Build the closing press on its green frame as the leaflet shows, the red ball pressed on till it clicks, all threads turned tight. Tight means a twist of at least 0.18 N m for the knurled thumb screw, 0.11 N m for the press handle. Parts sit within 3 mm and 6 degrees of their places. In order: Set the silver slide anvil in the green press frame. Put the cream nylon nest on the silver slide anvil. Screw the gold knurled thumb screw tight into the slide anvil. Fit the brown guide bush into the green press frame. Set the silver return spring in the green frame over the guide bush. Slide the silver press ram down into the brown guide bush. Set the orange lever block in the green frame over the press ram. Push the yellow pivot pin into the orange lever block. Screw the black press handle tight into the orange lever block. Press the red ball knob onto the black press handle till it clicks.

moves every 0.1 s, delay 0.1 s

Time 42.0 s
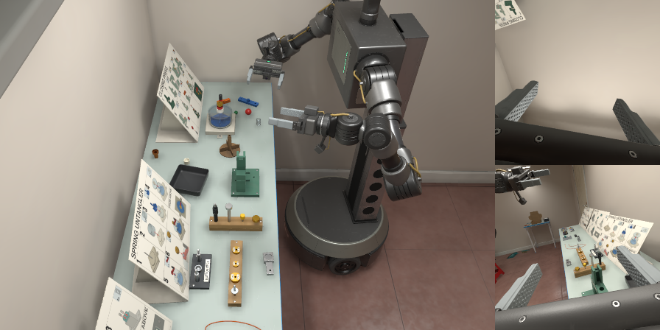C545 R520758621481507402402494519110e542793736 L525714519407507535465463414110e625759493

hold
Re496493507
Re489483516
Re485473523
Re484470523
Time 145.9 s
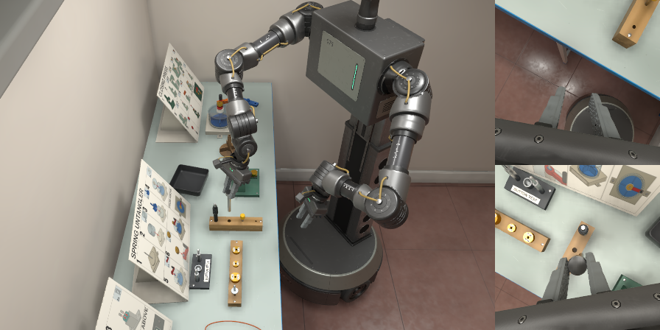C545 R488807525475594478434499575025e487719594 L554828508466594491473500596036e603748459

R493470562502483498500e466472560
R493471563501482499500
R495473564501481499500
R497474565501479499500
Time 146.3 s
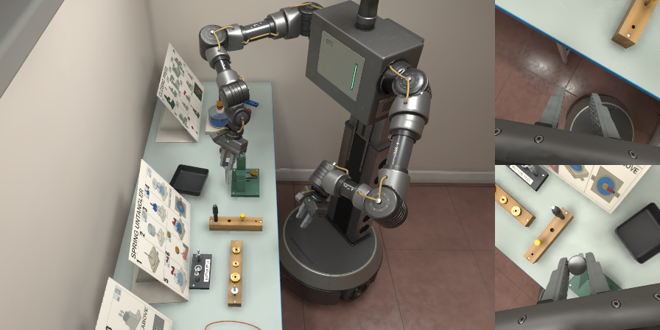C545 R485795549481595475419499558025e473708617 L554828509466594491473500596036e603748459

R504475563500476499500
R514476560499473500500
R529480546499472500500
R539486530498473500500
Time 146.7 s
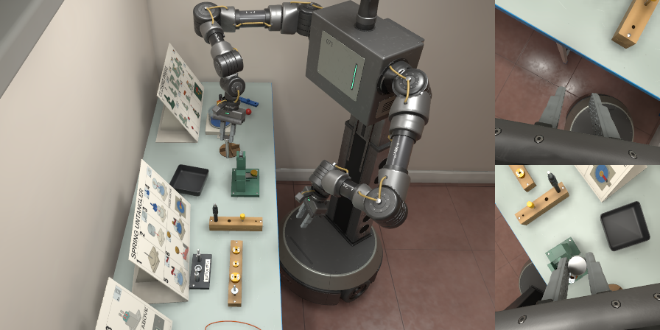C545 R487785574490595470405500530025e467702647 L554828509466594491473500596036e603748459

R533499511499480500500
R520511500499488500500e499508498
R508512496
hold
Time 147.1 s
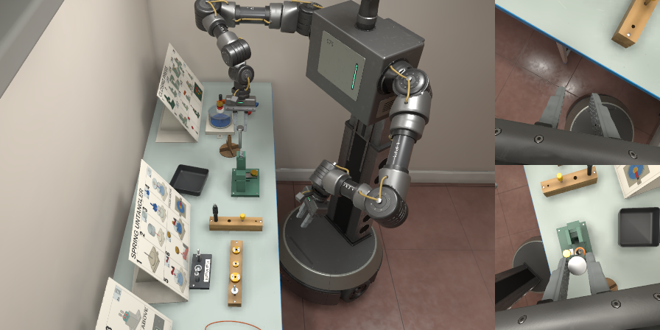C545 R499783581499594466400499502025e468702653 L554828509466594490473500596036e603748459

hold
hold
R501500500
R500504499
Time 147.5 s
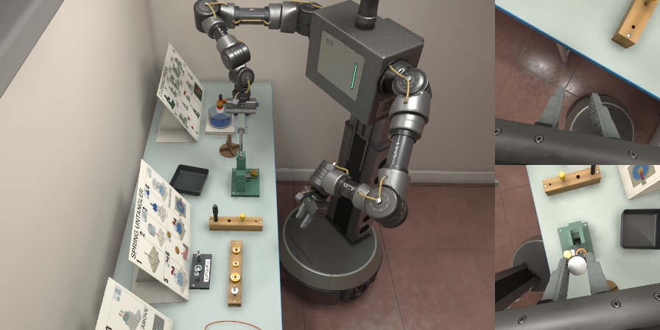C545 R499785581499594466400500501025e467703653 L554828509466594490473500596036e603748459

R500510499501499499500
R500516500
R500520500
R500519501
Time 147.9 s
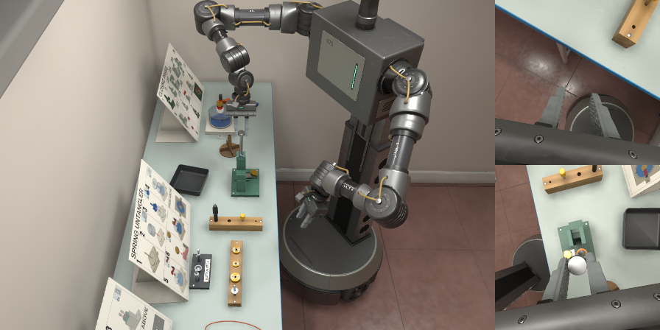C545 R499788580500594467400500500025e467706653 L554828509466594491473500596036e603748459

R501516500
R500511500
R501508500
R500505500
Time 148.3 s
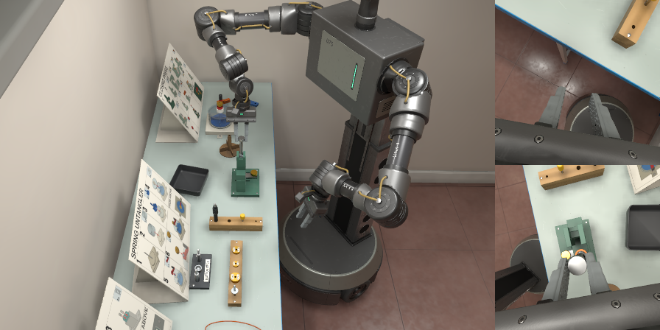C545 R499795580500594467400500500025e468711653 L554828509466594490473500596036e603748459

R500505500
hold
R500502500
R500500500
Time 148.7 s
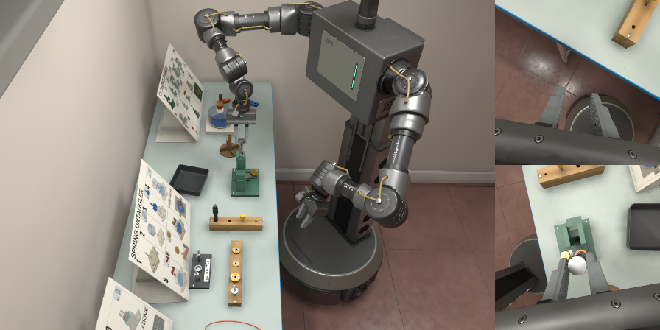C545 R499797580500594467400500500025e468713653 L554828509466594490473500596036e603748459

hold
hold
R500506500
R500512500
R501517501
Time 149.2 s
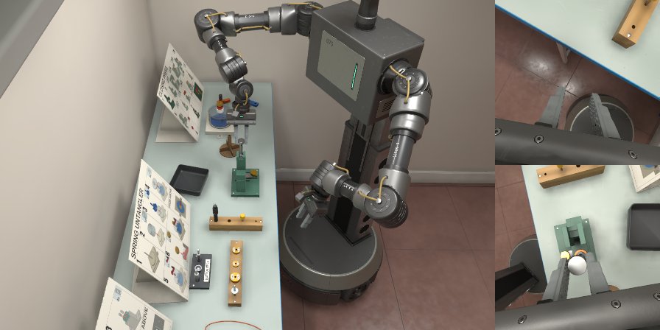C545 R499798580500594467400500500025e468714653 L554828509466594490473500596036e603748459

R500517500
R500517500
R501516500
R500516500
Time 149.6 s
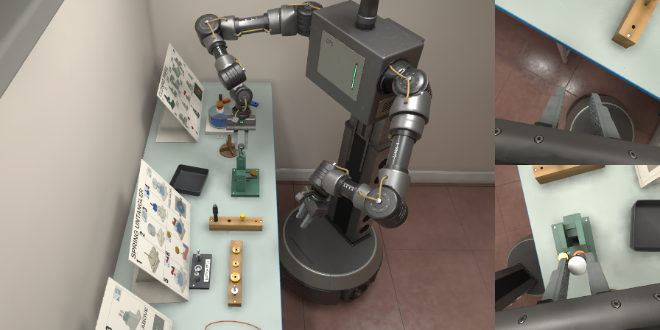C545 R499805580500594467400500500025e469720653 L554828509466594490473500596036e603748459

R500515500
R500510501
hold
hold
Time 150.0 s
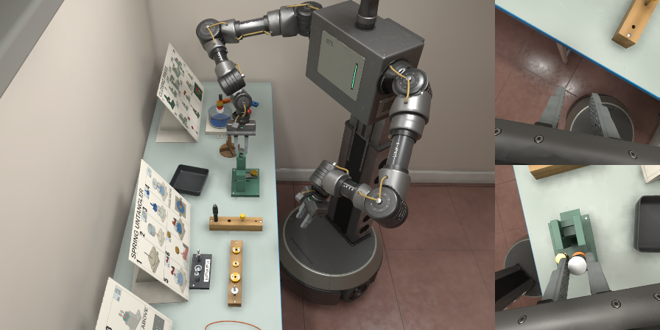C545 R499811580500594467400500500025e470724654 L554828509466594490473500596036e603748459

hold
R500500500500500500513
hold
hold
